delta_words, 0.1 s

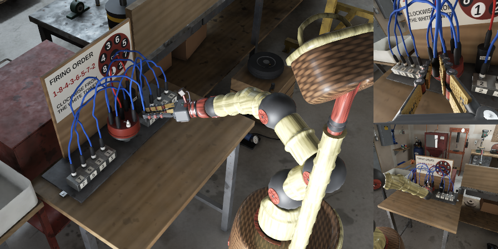R -158 1241 1319, -95 28 16, 21 15 97, 16. Base. Camera 1440, 0 70 71, 100 0 0

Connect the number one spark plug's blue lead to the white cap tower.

R left 49 up 20 near 4 tipaway 9 cw 8 tipleft 6 close 16 B500500500
